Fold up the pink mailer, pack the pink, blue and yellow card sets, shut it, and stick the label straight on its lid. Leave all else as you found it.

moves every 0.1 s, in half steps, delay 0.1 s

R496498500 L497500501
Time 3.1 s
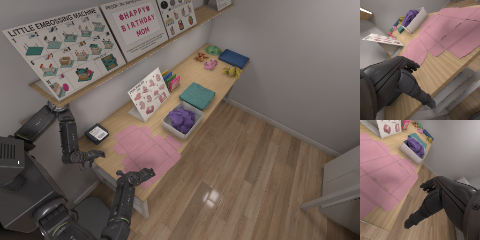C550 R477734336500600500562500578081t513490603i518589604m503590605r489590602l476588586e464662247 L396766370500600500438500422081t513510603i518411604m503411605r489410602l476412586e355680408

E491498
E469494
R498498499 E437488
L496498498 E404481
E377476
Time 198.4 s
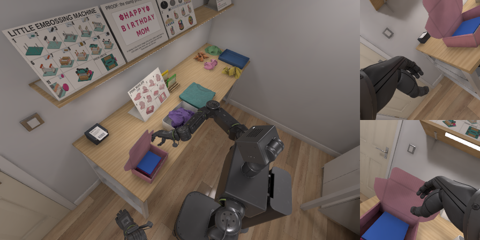C550 R489722389457589484415466541030t513518604i518560605m503560605r489561603l476563592e576697444 L462753290486598515567521429030t512482604i518439605m503439605r489439602l477437592e528688214

Ri500502500m500501500
hold
hold
R503498500
B499498501
B497493504
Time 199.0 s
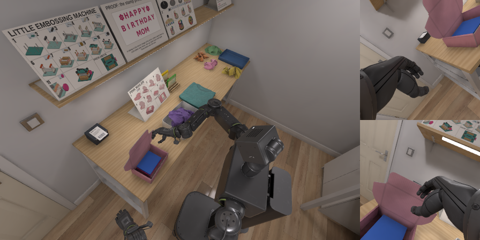C550 R489719390456588483416466541030t513518605i518561605m503561605r489561603l476563592e578694445 L462753290486598515567521429030t512482604i518439605m503439605r489439602l477437592e528688214

B496487507
R507498504500500500500 B494482510
B492477513
B490472516
B489468518
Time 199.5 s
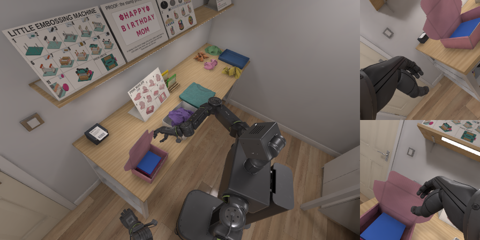C550 R491719391457588482414466539030t513518605i518561605m503561605r489561603l476563592e580694450 L467753292485598515569521430030t512482604i518439605m503439605r489439602l477437592e537688218

B487463521
B486458524
B484454526
B483451528
B482447530
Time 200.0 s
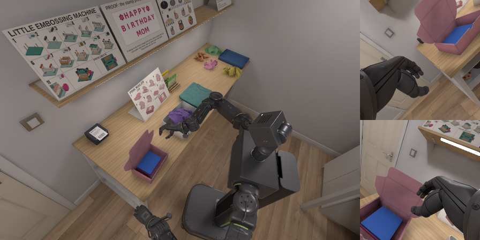C550 R501719399458588478411466531030t513518605i518561605m503561605r489561603l476563592e583694465 L485753298484598513575521437030t512482604i518439605m503439605r489439602l477437592e560688229

B481443532
B480440534
B480437535
R502500503 B479435536
B478433538
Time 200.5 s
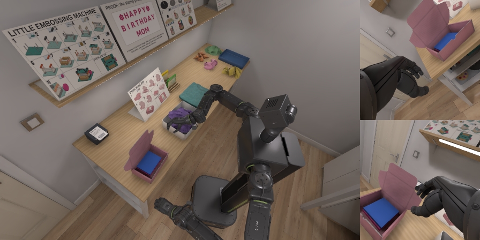C550 R512719411461588473408466520030t513518605i518561605m503561605r489561603l476563592e586694487 L509753309482598511582521446030t512482604i518439605m503439605r489439602l477437592e592688250

B478431539
B477430539
B477430539
B477429540
B477429540
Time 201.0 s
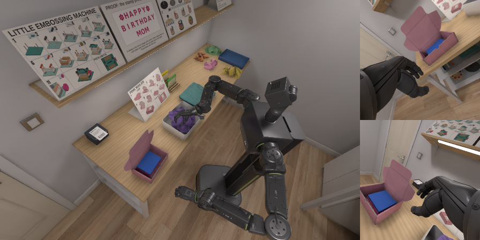C550 R524719428466588468406466507030t513518605i518561605m503561605r489561603l476563592e586694513 L536753326481598509589521459030t512482604i518439605m503439605r489439602l477437592e626688280

B477429540
B477430539
B478431539
B478433538
B479435537
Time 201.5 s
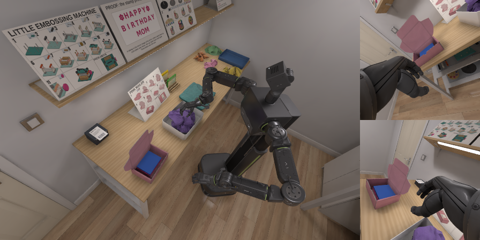C550 R532719445470588464406466494030t513518605i518561605m503561605r489561603l476563592e582694539 L558753345480598506593521471030t512482604i518439605m503439605r489439602l477437592e656688315

B479437535
B480440534
B481443532
B482446530
B483449528
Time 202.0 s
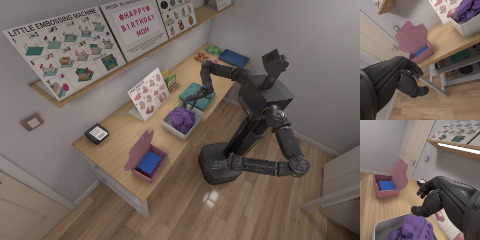C550 R539719464476588460408466480030t513518605i518561605m503561605r489561603l476563592e575694562 L579753369479598503597521485030t512482604i518439605m503439605r489439602l477437592e678688349

B484454527
B486458524
B487462521
B489467519
B490472516
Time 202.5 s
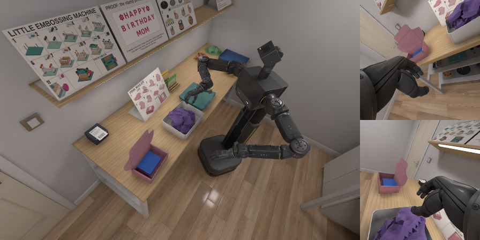C550 R542719477480588457410466472030t513518605i518561605m503561605r489561603l476563592e568694578 L590753386479598501598521494030t512482604i518439605m503439605r489439602l477437592e691688376

B492476513
B493481510
R502498500 B495487508
B497492505
hold
